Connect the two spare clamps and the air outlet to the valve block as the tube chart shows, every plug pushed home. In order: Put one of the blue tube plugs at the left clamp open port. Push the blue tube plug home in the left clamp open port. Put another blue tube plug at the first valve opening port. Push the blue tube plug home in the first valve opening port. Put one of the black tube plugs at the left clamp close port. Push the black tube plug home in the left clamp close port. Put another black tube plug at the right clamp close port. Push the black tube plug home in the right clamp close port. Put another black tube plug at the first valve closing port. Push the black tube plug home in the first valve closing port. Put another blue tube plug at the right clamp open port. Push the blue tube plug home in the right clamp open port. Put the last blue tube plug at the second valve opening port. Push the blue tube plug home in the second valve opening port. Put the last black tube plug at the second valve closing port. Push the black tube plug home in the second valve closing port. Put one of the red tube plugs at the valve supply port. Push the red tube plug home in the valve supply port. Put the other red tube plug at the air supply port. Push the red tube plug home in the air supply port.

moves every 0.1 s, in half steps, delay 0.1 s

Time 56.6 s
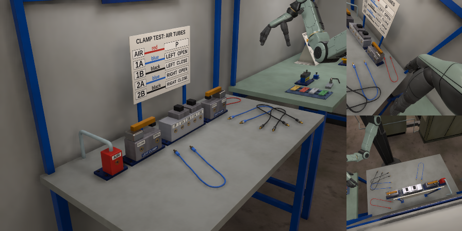C522 R641577694500600500407500536115t519487648i527625649m505626650r484626645e681577624

hold
R500496500
R500484500e500484500
R500468500e500468500
R500454498e500458502
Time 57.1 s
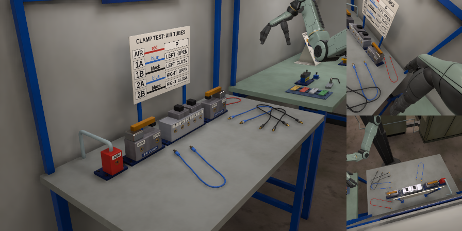C522 R641574694500600500407500536115t519487648i527625649m505626650r484626645e681575624

R500452498e498456502
R500454500e500456502
R500458500e500458500
R500458500e500460500
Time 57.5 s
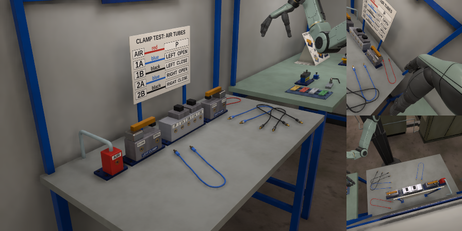C522 R641564694500600500407500536115t519487648i527625649m505626650r484626645e681566625

R500462500e500462500
R500462498e500462500
R500462498e500462500
R500468500e500466498
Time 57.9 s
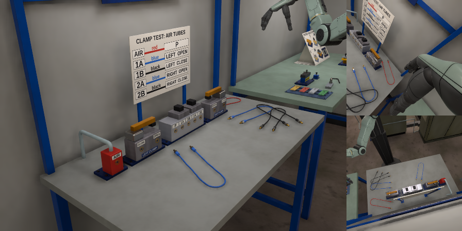C522 R641555694500600500407500536115t519487648i527625649m505626650r484626645e681557625

R500482500e501476496
hold
hold
hold
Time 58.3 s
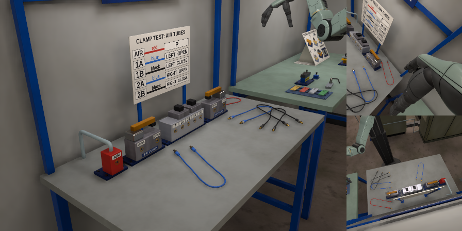C522 R641552694500600500407500536115t519487648i527625649m505626650r484626645e681551624

hold
hold
B500500502
B500500506
B500500513
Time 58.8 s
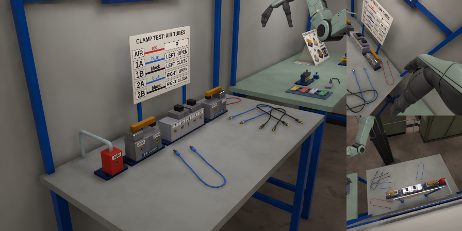C522 R640552694500600500407500536115t519487648i527625649m505626650r484626645e681552624

B500500520
B500500527
R496498499 B500500533
B500500539
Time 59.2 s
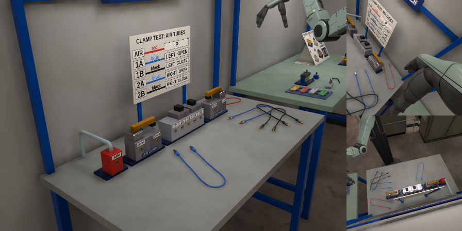C522 R631552689500600500405500530115t519487648i527625649m505626650r484626645e675552622

B500500545
R500500498 B500500550
B500500554
B500500557
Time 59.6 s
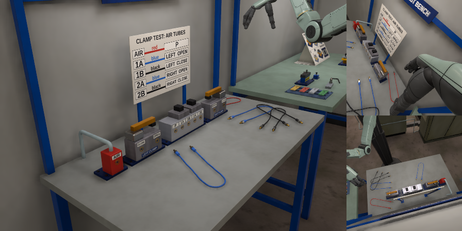C522 R610552677500600500401500517115t519487648i527625649m505626650r484626645e663552616

B500500560
R500500498 B500500564
B500500566
B500500567
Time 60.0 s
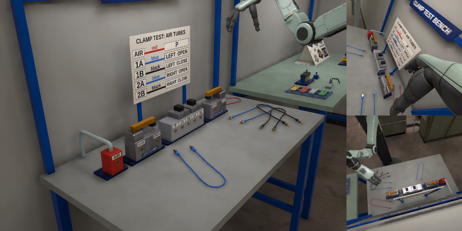C522 R585552655500600500400500499115t519487648i527625649m505626650r484626645e648552605

R500498498 B500500567
B500500567
B500500566
B500500564
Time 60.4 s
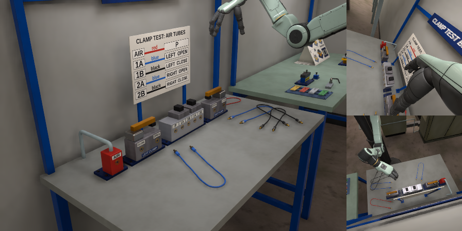C522 R561552625500600500402500478115t519487648i527625649m505626650r484626645e634552590

B500500561
B500500558
B500500555
B500500551
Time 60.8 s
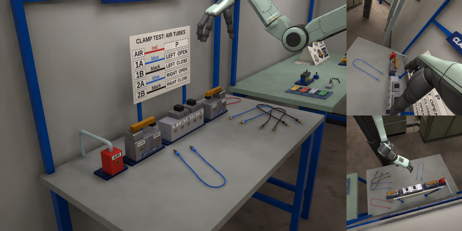C522 R546552594500600500408500460115t519487648i527625649m505626650r484626645e624552574

B500500546
B500500541
R500500502 B500500535
B500500529
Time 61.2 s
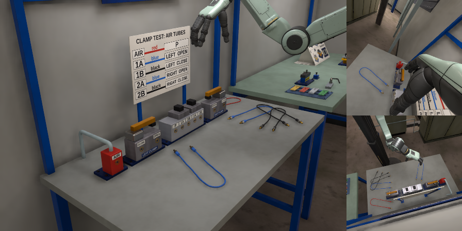C522 R539552569500600500415500447115t519487648i527625649m505626650r484626645e618552560

B500500522
R502500502 B500500516
R503500504 B500500509
B501500501
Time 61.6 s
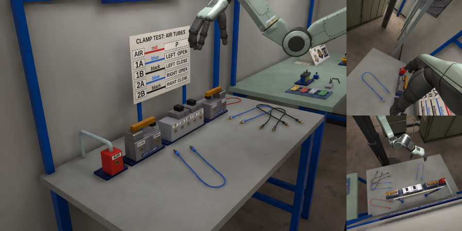C522 R536552557500600500419500441115t519487648i527625649m505626650r484626645e616552553

B506500490
B513500478
R496500501 B521499466
B528499457
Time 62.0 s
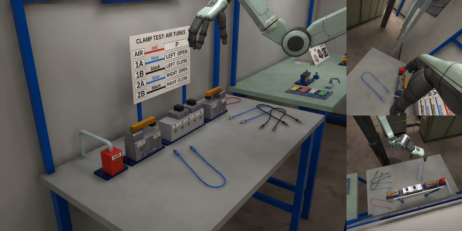C522 R536551559500600500419500442115t519487648i527625649m505626650r484626645e615552554

R496502501 B533499450
R498502500 B536498444
B537498441
B537498443
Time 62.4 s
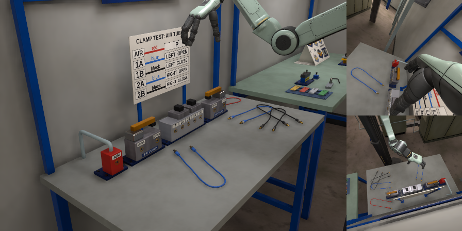C522 R530552579500600500410500456115t519487648i527625649m505626650r484626645e608552562

B535498445
B531498450
B526499459
B520499470
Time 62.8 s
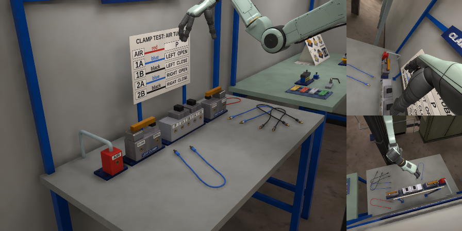C522 R528552602500600500404500472115t519487648i527625649m505626650r484626645e602551571

R504498497 B513499481
B506500492
R501498496
R502498498 B501500498
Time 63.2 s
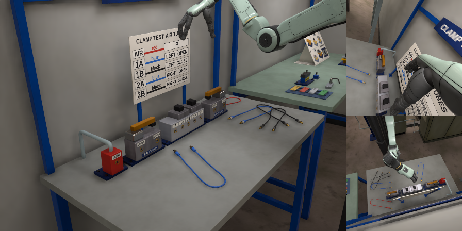C522 R527552610500600500402500478115t519487648i527625649m505626650r484626645e599552575

B502500496
B503500494
B504500492
B506500491
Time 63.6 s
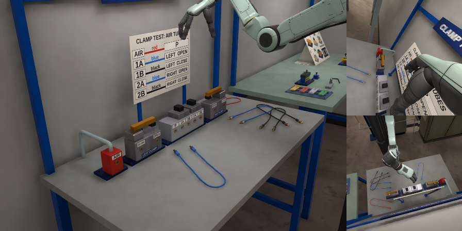C522 R528552611500600500402500479115t519487648i527625649m505626650r484626645e599552575

B507500490
B507500489
B507500488
B508500487
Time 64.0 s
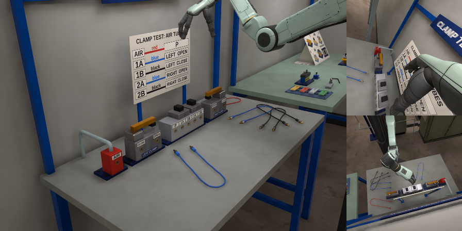C522 R528552615500600500402500482115t519487648i527625649m505626650r484626645e598552577

B509500486
B510500485
B510500485
B510500484
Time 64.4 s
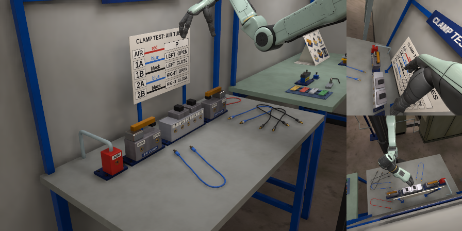C522 R529552621500600500401500486115t519487648i527625649m505626650r484626645e597552580

B510499484
B511499483
B511499484
B510500485
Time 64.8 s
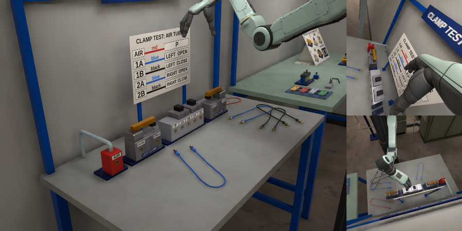C522 R530552628500600500400500492115t519487648i527625649m505626650r484626645e596552583

B510500485
B510500485
B509500485
B509500486
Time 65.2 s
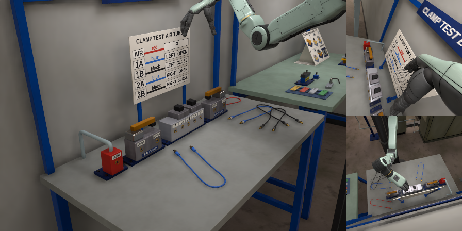C522 R531552634500600500400500496115t519487648i527625649m505626650r484626645e595552586

B508500487
B508500488
B507500489
B506500490
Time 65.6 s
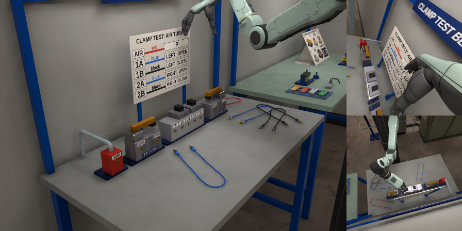C522 R532552639500600500400500500115t519487648i527625649m505626650r484626645e594552588

B505500491
B505500493
B504500495
B502500496
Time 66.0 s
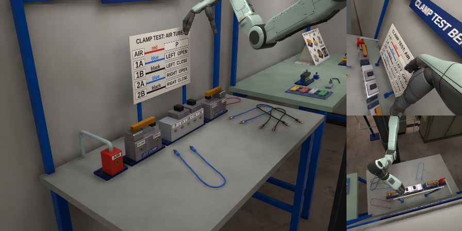C522 R533552642500600500400500503115t519487648i527625649m505626650r484626645e594552590

hold
B501500499
B501500498
B501500497
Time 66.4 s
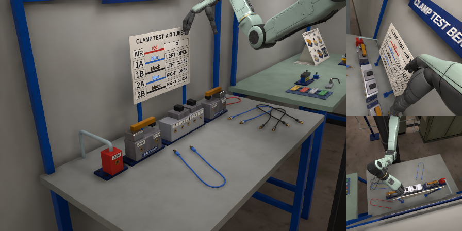C522 R533552643500600500400500504115t519487648i527625649m505626650r484626645e594552591

B502500496
B504500495
B504500494
B504500493
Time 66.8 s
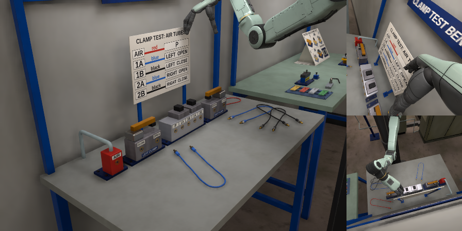C522 R534552644500600500400500505115t519487648i527625649m505626650r484626645e594552591

B505500492
B505500492
B505500493
B504500494
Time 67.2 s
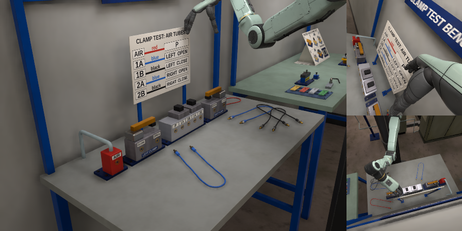C522 R535552648500600500400500507115t519487648i527625649m505626650r484626645e594552593

B503500495
B503500496
B502500497
hold
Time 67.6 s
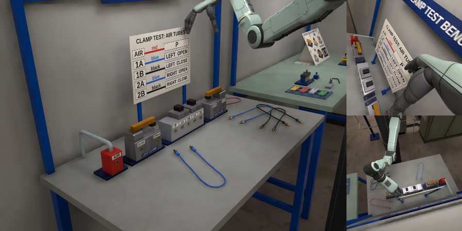C522 R535552650500600500400500509115t519487648i527625649m505626650r484626645e593552594

hold
hold
hold
hold
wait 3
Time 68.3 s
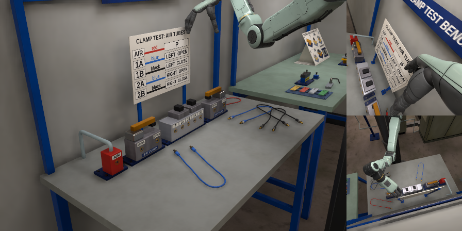C522 R536552650500600500400500509115t519487648i527625649m505626650r484626645e593552594

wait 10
Rm500498500
Ri497500500m500477498r500488501
Ri495500500m501448482r500451492
Ri493500499m502436455r501430465
Rm502454450r503441438
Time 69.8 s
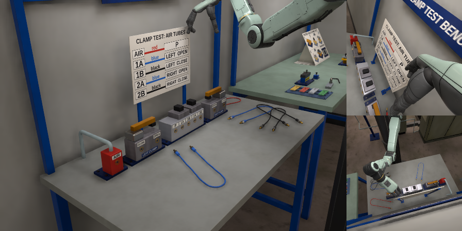C522 R536552650500600500400500509098t519487648i523624649m506585639r484591643e593552594

Rm502481465r502473445
hold
Rm500498492
Ri500501500m500499494
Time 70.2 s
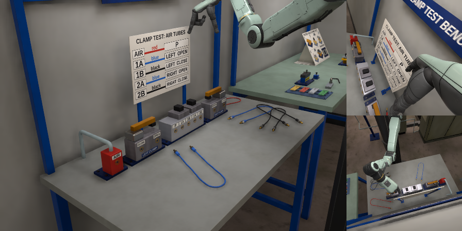C522 R536552650500600500400500509081t520487647i520621650m508553595r487548581e593552594

R499506494500504500500t500503501i500497500m500500496
R495516485498510500500t500507501i500493500
R489530473498518500500t500510501i500491500
R486542462498528500500t500511500i500491500
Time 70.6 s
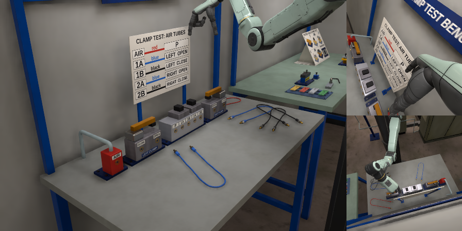C522 R535554648500600499401500515072t520492649i520615650m508553590r487548580e593554593

R484550454496534501500t500510500i500490500
R484554452496534501500t500510500i500489498
R484558450496536501500t500510500i500489492
R482558450496536503500t500510495i501490486
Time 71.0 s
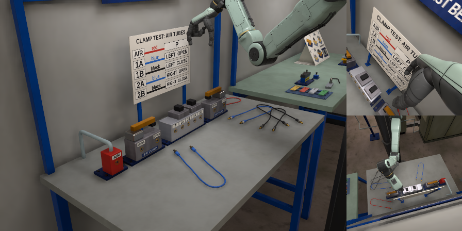C522 R531566638499600497408500539052t520505649i520601649m508553590r487548580e593567581

R484558450496536503500t501511488i502491483
R484556450496536503500t501510484i502492489
R482556450496536503500t501507487i501491495
R482558450496536503500t501507491i501490499
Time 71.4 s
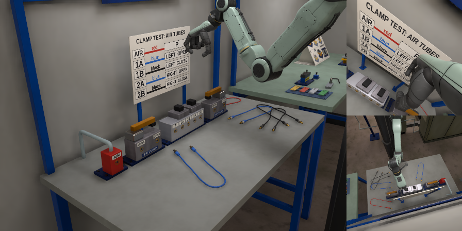C522 R527579627495600495423500564031t521520635i522588631m508553590r487548580e593580566

R484558450496536503500t501508496i501495500
R484558450496536503500t501510498i501495500
R484556450498536502500i500497500
R482556450498536502500i500497500
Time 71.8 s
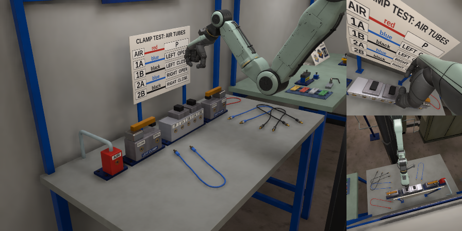C522 R523591615491599494444500583017t522530629i523580631m508553590r487548580e596588551

R482558450499536504500
R482558450499536504500t500501500
R483558448499536504500t500502500
R483558448499536504500t500500499i501497499m500500499r500500499
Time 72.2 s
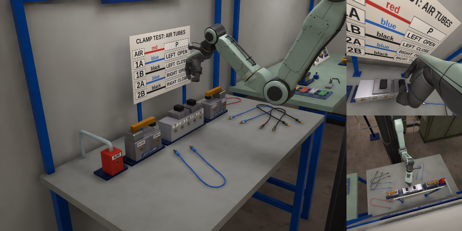C522 R519604604486599496470500595013t523533629i523578631m508553590r487548580e599594538

R482558450499536504500t500505497i501493497m500500497r500500497
R482556450499536504500t500500499i500499500m500499500r500500499
R481558448499536504500t500501501i500503501m500500501r500500501
R482556450501536504500
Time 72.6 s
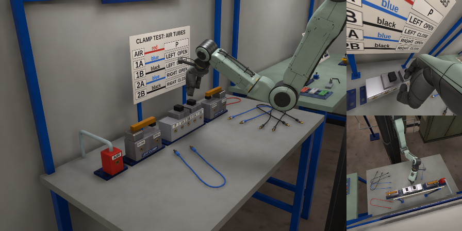C522 R515617593482598500498500600008t523536627i524575630m508552588r487548578e601596529

R482556450501536504500i500502500
R481558448501536504500
R481558448501536504500
R480556451499536504500
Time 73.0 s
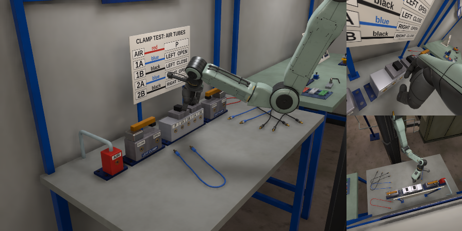C522 R511630582480598506526499597010t522536629i524578630m508552589r487548580e599596524

R480554451499536504500
R482556450501536504500
R479556449501536504500
R479556447501536504500
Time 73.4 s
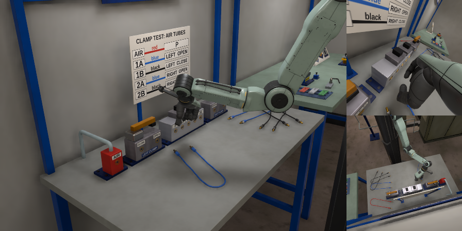C522 R507643571479597513552500585010t522536629i524578630m508552589r487548580e592594521

R479552447502536502500
R479548447502534502500
R480542451501532504500
R483538456501530504500
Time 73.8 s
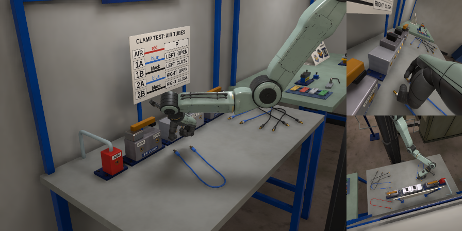C522 R502654560481596521573499568010t522536629i524578630m508552589r487548580e579588518

R486534462500524502500
R492530475500518500500
R496526488498512500500
hold
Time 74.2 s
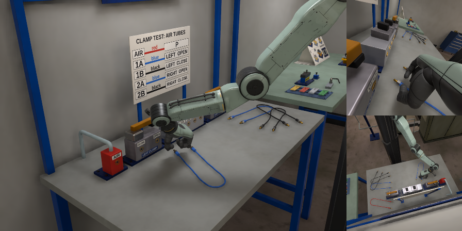C522 R500662553484595526584499555010t522536629i524578630m508552589r487548580e567580516

hold
R500500500
hold
hold
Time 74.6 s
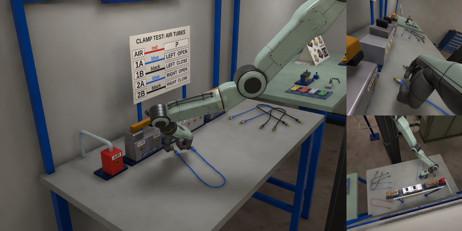C522 R499663553484596525584500554010t522536629i524578630m508552589r487548580e565578516

R505512505
R510526511
R510530511
R505530505
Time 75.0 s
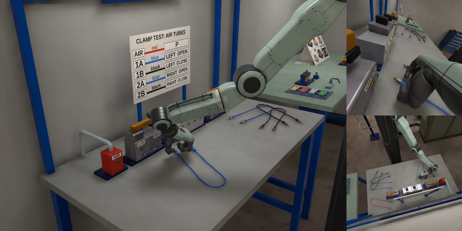C522 R501667554484596525584500554010t522536629i524578630m508552589r487548580e564578517

R500526502
R500518500
R500508500
Rt500499500
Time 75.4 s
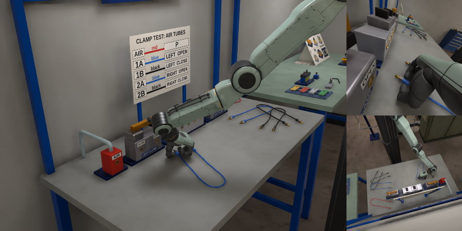C522 R501671555484596525584500554010t523536628i524578630m508552589r487548580e560574517

hold
hold
Rt499501501i499499501
Rt499504501i500496501
hold
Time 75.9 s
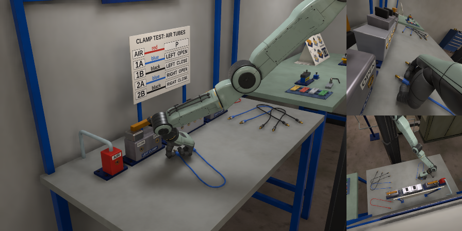C522 R501671555484596525584500554010t523536628i524578630m508552589r487548580e560574517

Rt500503500i501495500
R500504500i501495500
Rt500501500i500495500
Rt500501500i500495500
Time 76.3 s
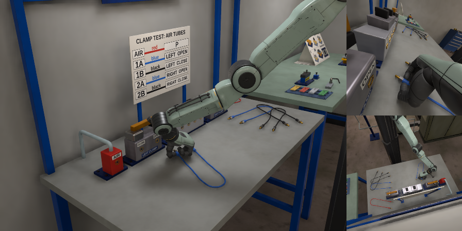C522 R501671555484596525584500554003t522540628i524572631m508552589r487548580e560574517

Rt500500499i500498499
Rt501506497i502493496m500500497r500500497
Rt501512494i502488493m500500496r500500496
R500500500t501513494i502488493
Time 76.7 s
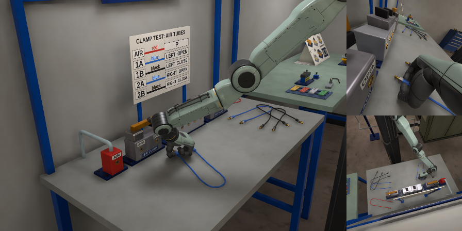C522 R501672555484596525584500554002t522540627i525569630m508553589r487548579e560573517

R500488500t502515494i503487493m500500496r500500496
R500474500t502511497i502490496m500500496
R500466498498496502500t502506499i500494498m500500496r500500497
R497464496497490505500t502507497i497493497m500500496r500501497
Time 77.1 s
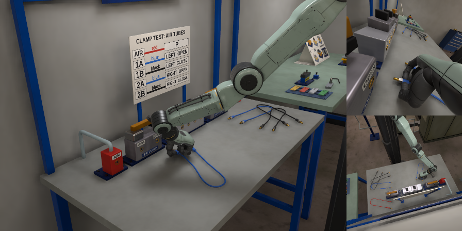C522 R501669555484596524584500554000t521542627i529567630m508553583r487549574e563576517

R493464493497486507500t503509496i500491495m500500496r500501497
R483460485495480507500t503511495i502490494r500501497
R476460476491476510500t503513494i503488493m500501497r500501497
R476470476491480510500t503514493i503487493
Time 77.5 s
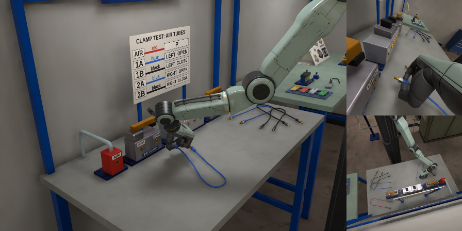C522 R499660552478596519578506562000t522541628i525568630m508553578r487550570e573584516

R483482483495486505500t503514493i501486492m500501498r500501498
R490492491498492502500t503514494i499487493r500502499
Rt503510496i495492496m500501499r500502499
Rt503507497i494494497
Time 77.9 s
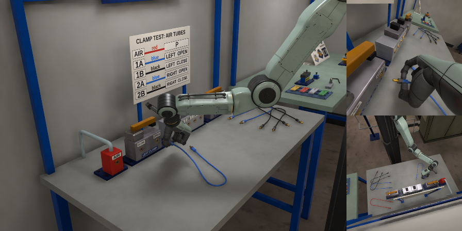C522 R495656548472595512570512570000t521542628i532565630m508554576r487551568e577587515

R500498500t504507497i497494497
Rt503508496
Ri501494497r500499500
hold
